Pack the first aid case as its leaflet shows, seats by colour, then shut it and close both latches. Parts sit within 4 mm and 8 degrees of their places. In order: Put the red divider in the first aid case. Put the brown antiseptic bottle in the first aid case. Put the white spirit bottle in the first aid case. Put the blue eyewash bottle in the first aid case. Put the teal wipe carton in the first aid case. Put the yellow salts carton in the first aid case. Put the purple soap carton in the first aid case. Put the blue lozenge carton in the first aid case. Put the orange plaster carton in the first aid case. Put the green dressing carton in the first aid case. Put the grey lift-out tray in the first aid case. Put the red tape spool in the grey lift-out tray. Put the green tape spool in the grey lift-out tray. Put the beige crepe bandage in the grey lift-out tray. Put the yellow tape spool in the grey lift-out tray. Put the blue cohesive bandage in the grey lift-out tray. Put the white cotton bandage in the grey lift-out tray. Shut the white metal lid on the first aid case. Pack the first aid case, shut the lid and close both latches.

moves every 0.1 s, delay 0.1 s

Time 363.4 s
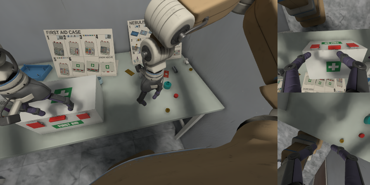C552 R512599315500600500580500561037t500473646i500527646e561509327 L431583294498600509402500478072t500545646i500456647e396498251

hold
L500499499
L500498500
hold
hold
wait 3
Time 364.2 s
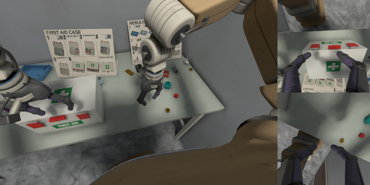C552 R512599315500600500580500561037t500473646i500527646e561509327 L431583295498600509402500478072t500545646i500456647e396498252

hold
hold
hold
hold
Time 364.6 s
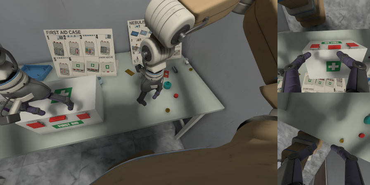C552 R512599315500600500580500561037t500473646i500527646e561509327 L431583295498600509402500478072t500545646i500456647e396498252

done
